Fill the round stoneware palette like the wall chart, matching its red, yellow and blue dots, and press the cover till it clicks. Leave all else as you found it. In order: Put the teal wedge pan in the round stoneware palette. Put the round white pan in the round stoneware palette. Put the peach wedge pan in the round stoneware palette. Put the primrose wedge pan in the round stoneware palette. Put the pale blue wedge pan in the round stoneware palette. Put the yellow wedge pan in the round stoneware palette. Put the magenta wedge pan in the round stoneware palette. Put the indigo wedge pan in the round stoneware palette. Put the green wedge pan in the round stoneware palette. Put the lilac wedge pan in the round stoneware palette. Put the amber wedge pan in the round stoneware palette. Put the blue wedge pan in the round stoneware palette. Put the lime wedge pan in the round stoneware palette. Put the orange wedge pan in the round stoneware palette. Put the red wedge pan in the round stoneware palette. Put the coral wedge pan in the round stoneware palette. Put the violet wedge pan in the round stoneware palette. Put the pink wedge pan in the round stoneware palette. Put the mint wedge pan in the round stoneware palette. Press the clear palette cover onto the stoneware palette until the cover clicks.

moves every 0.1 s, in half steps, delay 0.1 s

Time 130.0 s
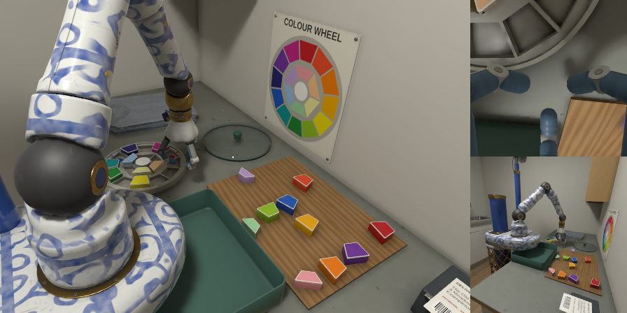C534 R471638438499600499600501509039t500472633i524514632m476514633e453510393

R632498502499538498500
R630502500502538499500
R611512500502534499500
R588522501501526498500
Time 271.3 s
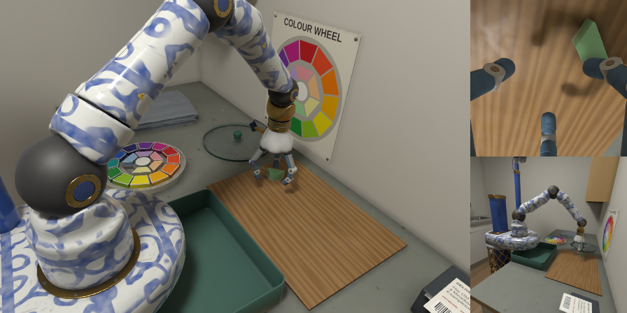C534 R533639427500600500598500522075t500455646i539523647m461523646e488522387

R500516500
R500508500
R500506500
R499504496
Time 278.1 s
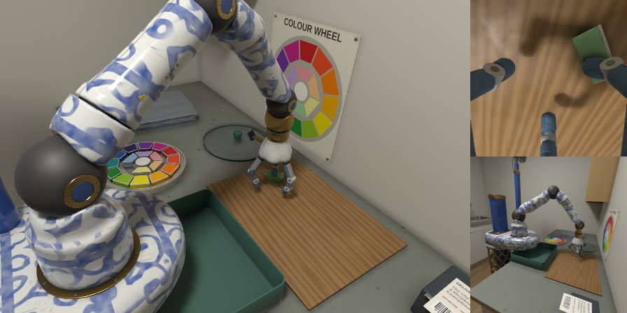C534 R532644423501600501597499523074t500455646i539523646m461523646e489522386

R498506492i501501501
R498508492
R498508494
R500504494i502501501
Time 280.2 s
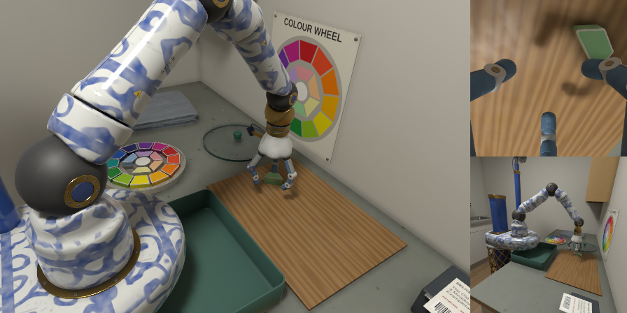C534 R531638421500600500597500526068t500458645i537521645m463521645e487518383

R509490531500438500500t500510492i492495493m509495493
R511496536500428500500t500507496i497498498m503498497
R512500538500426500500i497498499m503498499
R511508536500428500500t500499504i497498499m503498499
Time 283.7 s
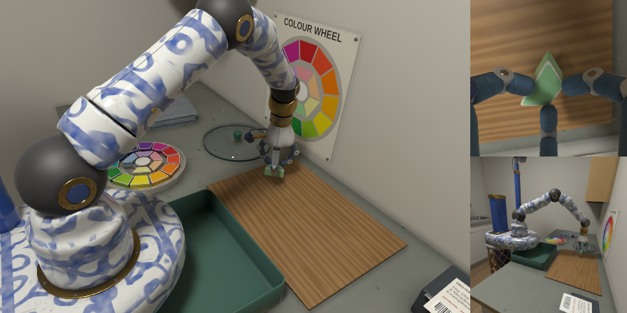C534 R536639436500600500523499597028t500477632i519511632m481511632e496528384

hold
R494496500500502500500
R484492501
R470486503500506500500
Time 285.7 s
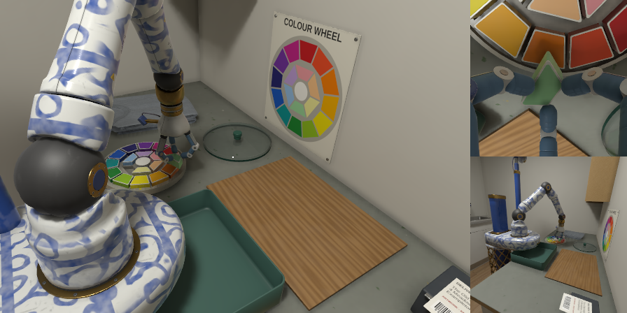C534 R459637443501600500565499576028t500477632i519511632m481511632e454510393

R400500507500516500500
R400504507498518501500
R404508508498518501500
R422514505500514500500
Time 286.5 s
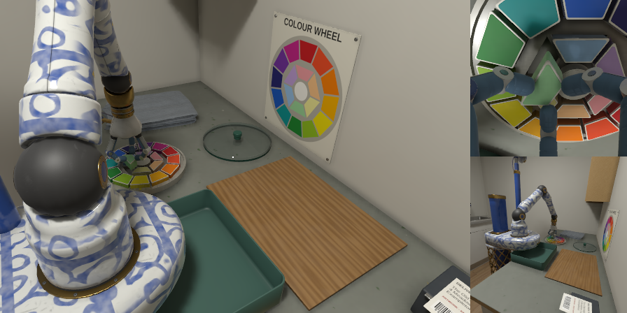C534 R427641446500600500578500562028t500477632i519511632m481511632e432514396

R498502499
R500500500500500500500
R500498500t500506497i495495497m505495497
R500500500
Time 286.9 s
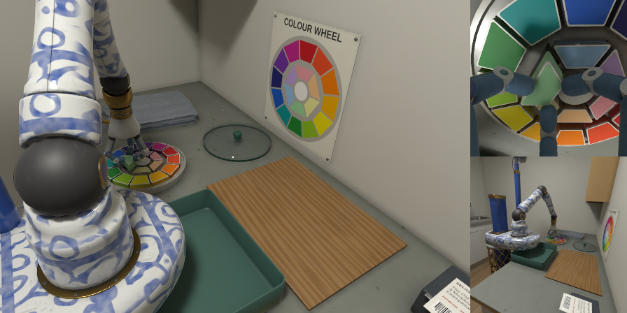C534 R426641446500600500579500562028t500477632i519511632m481511632e432514396

R502506499
R502514499
R500516500
R500516500
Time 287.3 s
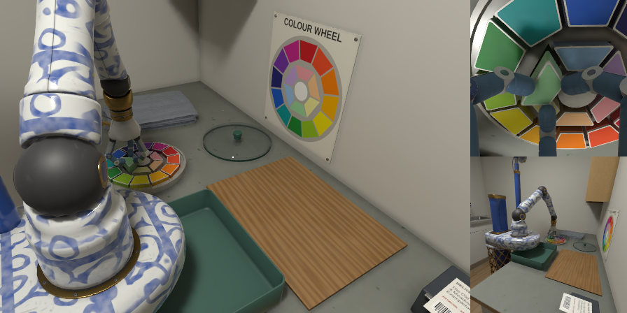C534 R426643446500600500579500562028t500477632i520510633m481510633e432515397

R500512500
R500510500
R500508500
R500506500
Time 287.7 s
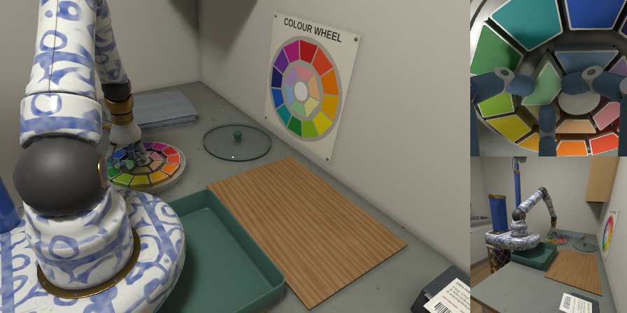C534 R426646446500600500579500562028t500477632i520510633m480510633e431517399

hold
hold
hold
R499504498
R500506500
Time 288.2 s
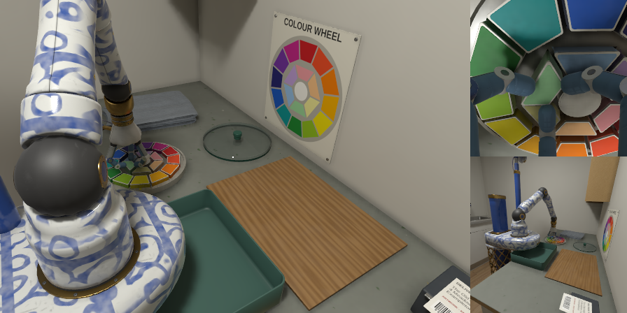C534 R426647446500600500579500562028t500477632i520510633m480510633e431518399

R500504500
Rt500504498i495497497m505497497
Rt500501499i498499499m502499499
R500496500t500499500i501500500m499500500
R500486500t500498500i501501500m499501500
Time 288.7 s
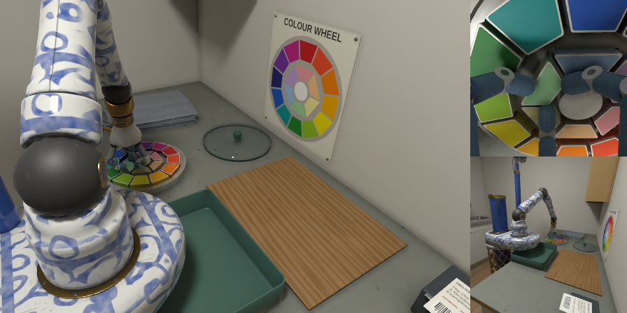C534 R426647446500600500579500562029t500477632i520510633m480509633e431518400

R500476500t500497500i502501500m498501500
R499472498t500496500i504503500m495503500
R500476500i503503500m496503500
R500480500
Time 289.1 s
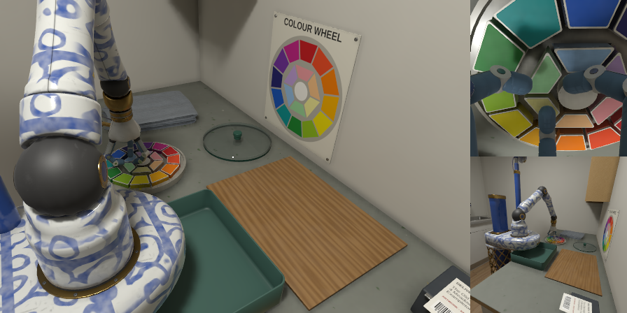C534 R426643446500600500579500562035t500474632i523511633m478511633e431516398

R500484500m499502500
Ri500501500
R502498499
hold
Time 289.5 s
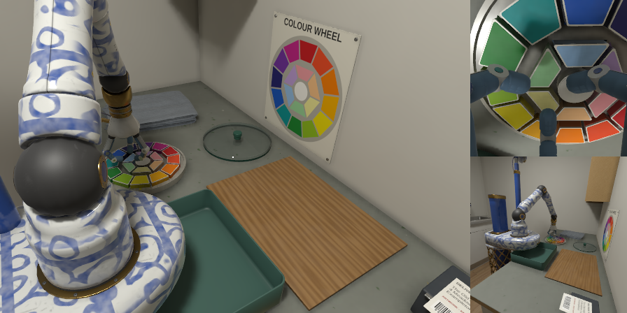C534 R426640446500600500579500562039t500473632i524513633m476513633e432514396

hold
hold
B500505500
B500515500
B499525500
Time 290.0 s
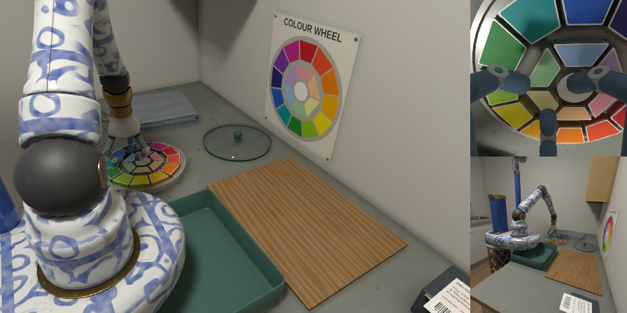C534 R426640447500600500579500562039t500473632i524514633m476514633e432514396

B499532500
B499536499
B499537499
B498534500
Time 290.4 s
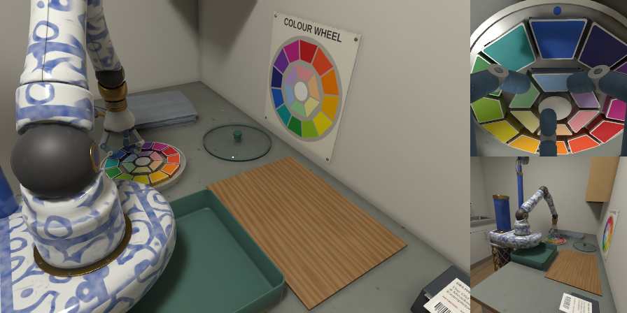C534 R419640457500600500579500562039t500473632i524514633m476514633e425514407

B499528500
B499519500
B500509500
hold
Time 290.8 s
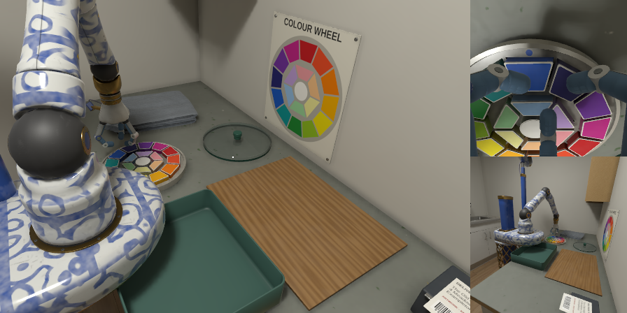C534 R412640468500600500579500562039t500473632i524514633m476514633e418514417

R501498498500500500500
hold
R498500501
hold
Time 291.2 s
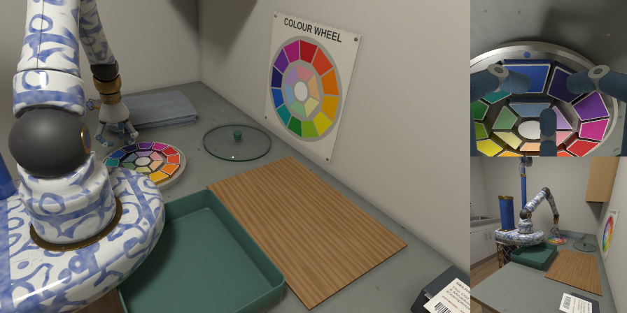C534 R412640468500600500579500562039t500473632i524514633m476514633e418514417

hold
hold
R516490506t500496500i504502500m497502500
R539480511
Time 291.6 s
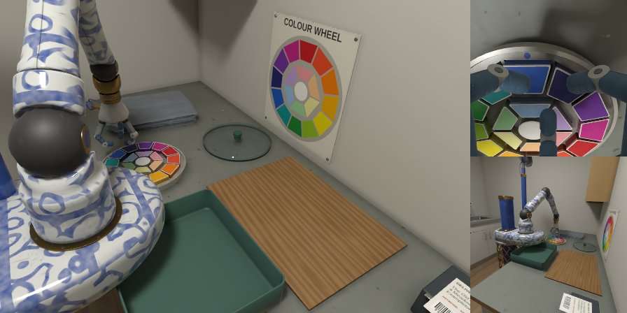C534 R412640468500600500579500562039t500473632i524514633m476514633e418514417

R576474523i503502500
R608476532
R626486537
R631494540
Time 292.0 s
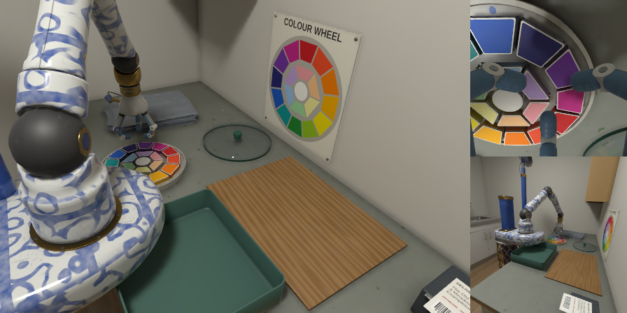C534 R430635473500600500579500562046t500469632i527516633m473515633e426513417

R631498540
R631500540
R629500538
R631498540
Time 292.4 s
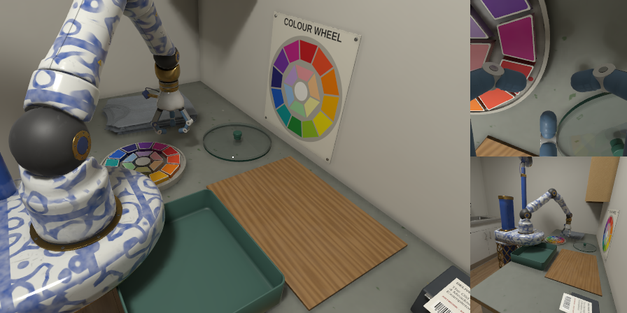C534 R457635481500600499579500562046t500469632i527516633m473515633e441518421

R629498538
R629500538
R629500540502500499500
R627502539
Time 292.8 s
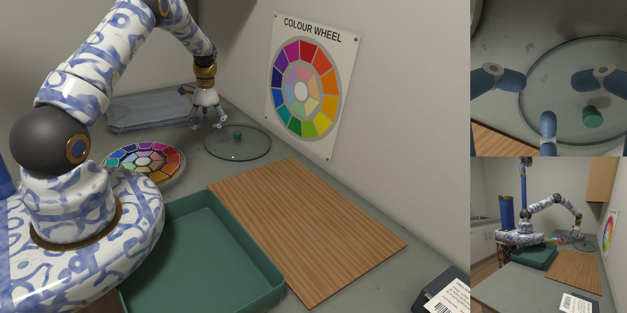C534 R485635489500600499579501562046t500469632i527516633m473515633e455529424

R610512533
R588522528
R558524520
R535518512
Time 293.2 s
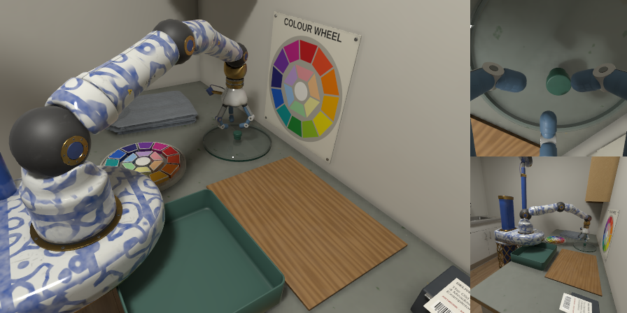C534 R506638495499600499579501562046t500469632i527516633m473515633e467549427

R514508506
R505502503
hold
hold
R500516500
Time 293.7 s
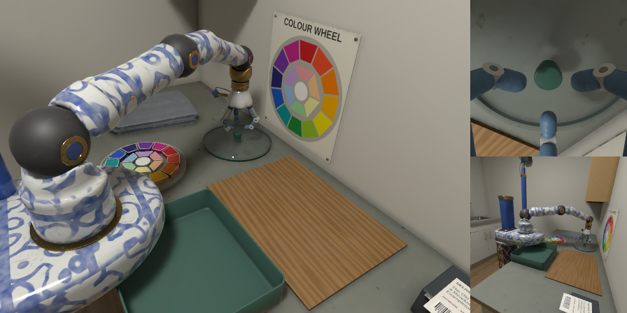C534 R509640496500600500579500562046t500469632i527516633m473515633e470557428

R500534500
R500544500
R500544500
R500536500
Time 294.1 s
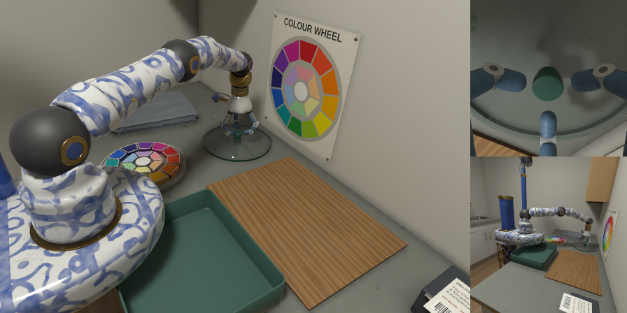C534 R510644496500600500579500562046t500469632i527516633m473515633e470560428

R500524500
hold
hold
hold
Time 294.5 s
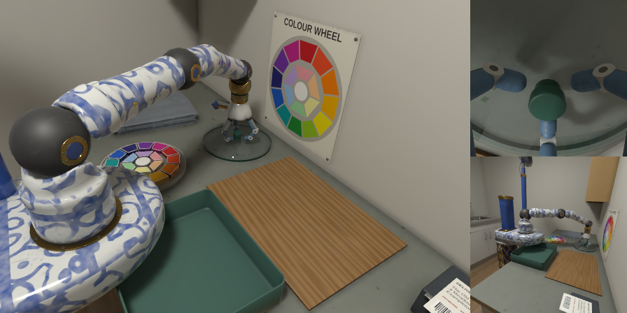C534 R509651496500600500579500562046t500469632i527516633m473515633e470564429

Rt500504500i496497500m505498500
hold
Ri496498500
Rt500505500i496498500m504497500
Rt500505500i496498500m504497500
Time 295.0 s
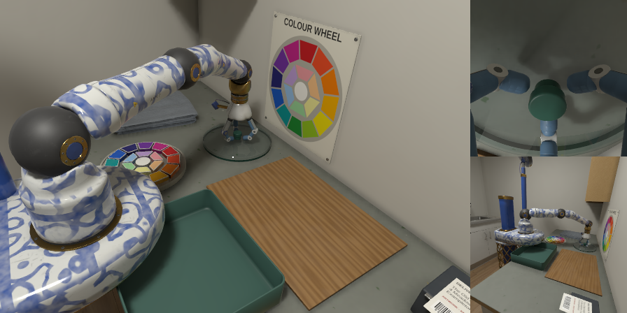C534 R509651496500600500579500562038t500472632i524513633m477514633e470564429

Ri496498500m504497500
Rt500503500i496498500m504498500
Rt500503500i496498500m504498500
Ri496498500m504498500
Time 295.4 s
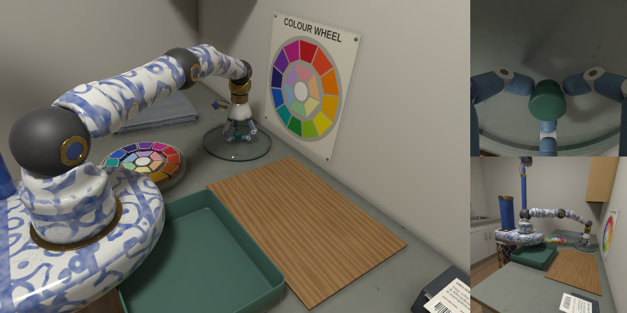C534 R509651496500600500579500562029t500477632i520511632m481511632e470564429

R500500500t500503500i496498500m504498500
Rt500498500i500499500m502499500
Rt500504497i494496496m506496496
Rt500509494i488493491m512493491
Rt500513492i483490487m517490487
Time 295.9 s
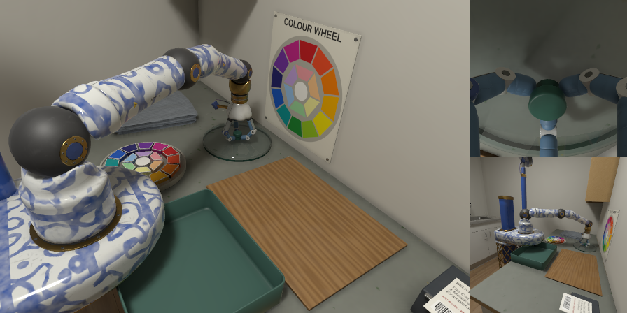C534 R510651496500600500579500562024t500478632i517510633m484509633e470564429

R500492500i484491488
R500480500m515491489
R500466500
R500454500
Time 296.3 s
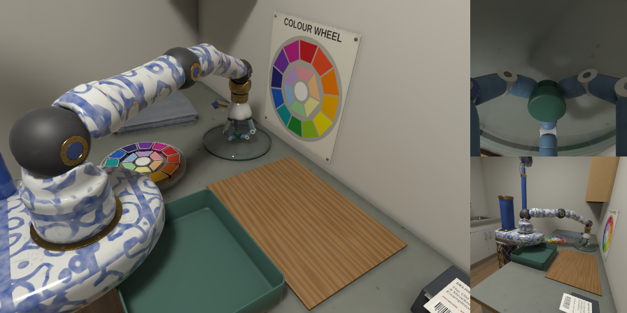C534 R509650496500600500579500562020t500480631i516509631m485508632e470563429

R499452498
R500460500
R499476498
hold
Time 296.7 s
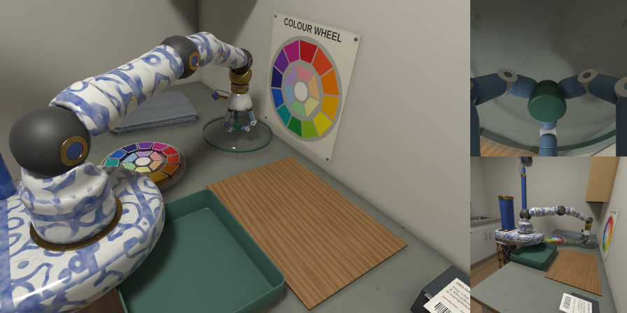C534 R509641496500600500579500562020t500480631i516509631m485508632e470557428

hold
R500498500
hold
R493498496
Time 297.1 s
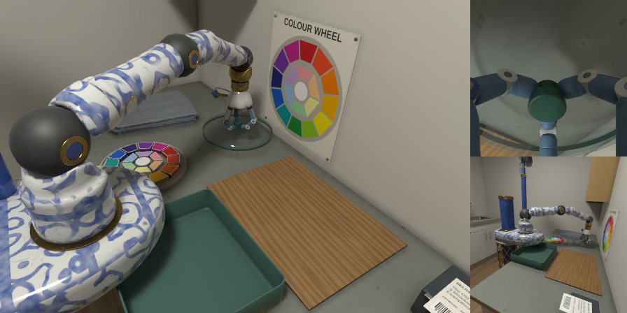C534 R509640496500600500579500562020t500480631i516509631m485508632e470556428

R478496488
R455492474
R426492456
R405492443
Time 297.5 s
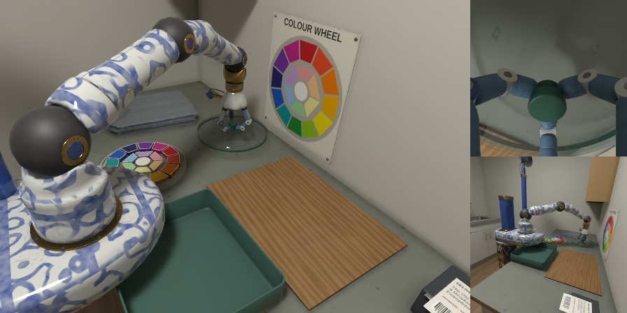C534 R503640492500600500579500562020t500480631i516509631m485508632e467548427

R400494438
R398496439
R400498440
R402500440
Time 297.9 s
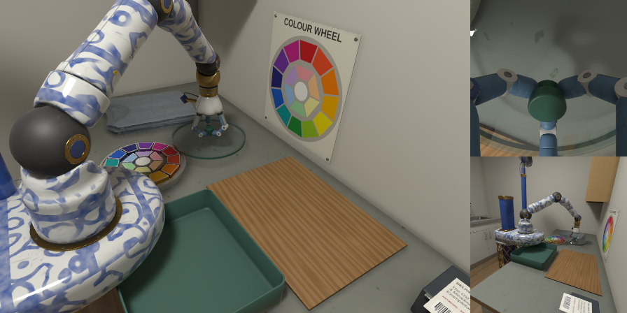C534 R482639480501600501579499562020t500480631i516509631m485508632e457527422

R402500440
R401498442
R401498442
R400498440
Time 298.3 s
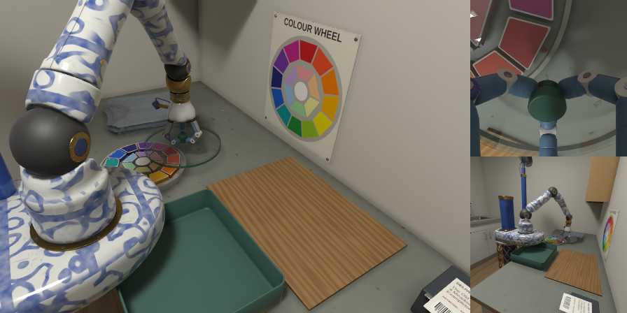C534 R461639468501600501579499562020t500480631i516509631m485508632e447516417

R402498440
R409500446
R422502455
R441504465
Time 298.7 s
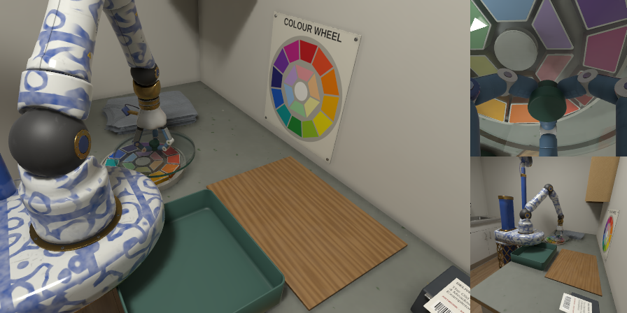C534 R441640457501600501579499562020t500480631i516509631m485508632e435509413

R461504474
R479500487
R493498496
hold
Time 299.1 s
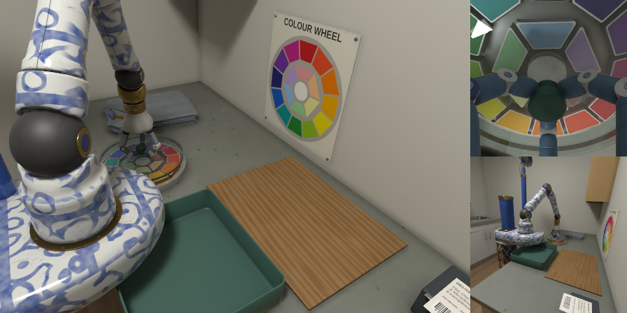C534 R434640453500600500579500562020t500480631i516509631m485508632e430507412

hold
hold
R500508500
R500516500
R500518500
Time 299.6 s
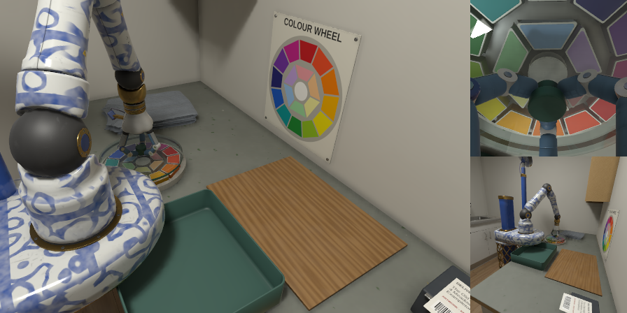C534 R434641452500600500579500562020t500480631i516509631m485508632e430508412

R500516500
R500514500
R500512500
R500508500
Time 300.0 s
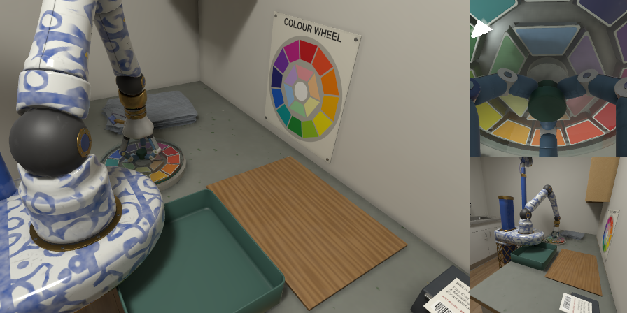C534 R434645453500600500579500562020t500480631i516509631m485508632e430510415

R500506500
hold
Rt500511494i485490489m515491488
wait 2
R500506500
R500510500
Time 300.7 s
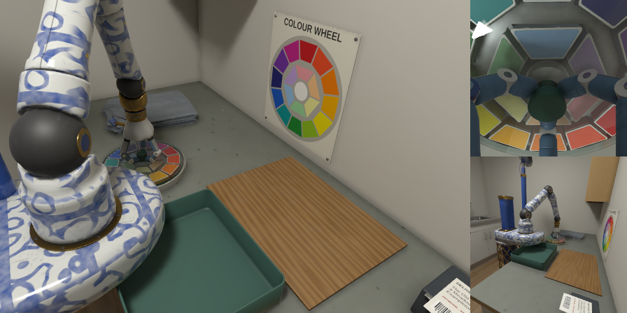C534 R434646453500600500579500562020t500480631i516509631m485508631e430511416

R500514500
R500520500
R499524498i484491489
R499528498
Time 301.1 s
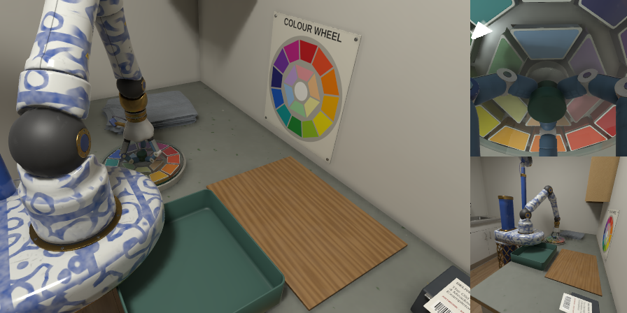C534 R434647453500600501579500562021t500480630i516509631m485508630e431511416

R500528500
R500530500
R500530500
hold
R500520500
R500510500
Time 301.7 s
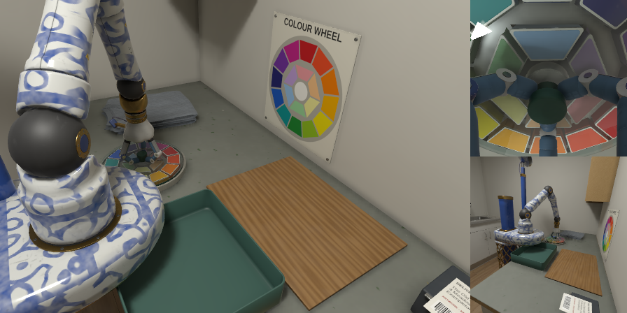C534 R434647452500600501579500562021t500480629i516509629m485508629e431512416

R500502500
R500496500
R500496500
R500496500
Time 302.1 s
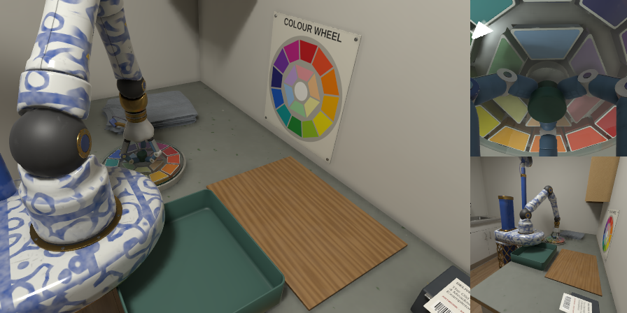C534 R434647452500600500579500562020t500480631i516509631m485508631e431511416

hold
R500496500
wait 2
R500498500
R500500500t500509495i488493491m512493491
Rt500503498i495497497m505498497
Rt500499500i500500501m499500500
Rt500498500i501501500m499501500
Rt500498500i502501500m498501500
Rt500498500i502501500m498501500
Rt500494500i506503500m494504500
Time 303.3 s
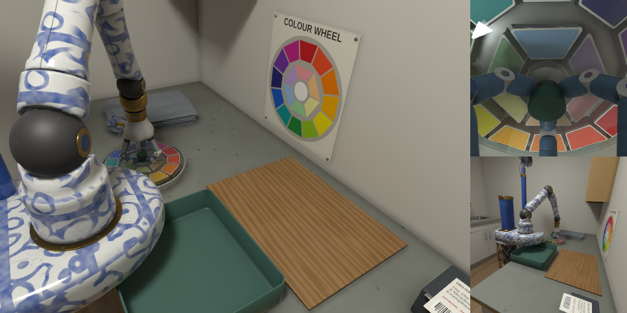C534 R434647453500600500579500562025t500478632i517510632m483509632e430511416

Rt500488501i512507500m488507500
Rt500491501i513508500
Ri508505501m494504501
Rt500497502i502501501
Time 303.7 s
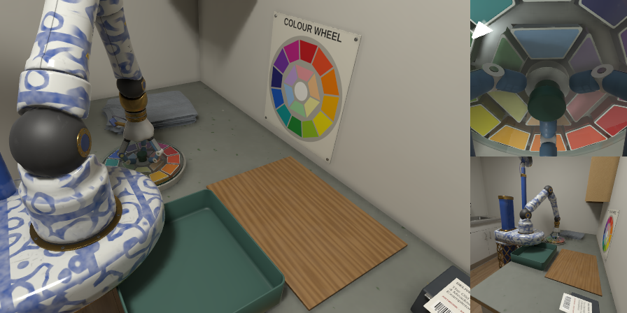C534 R434647453500600500579500562046t500469632i527516632m473515632e430511416

R499490498t500499501
R499476498t500501501i496498500m503499500
R500456500t500501499i499500500m500500501
R500442500m499500500
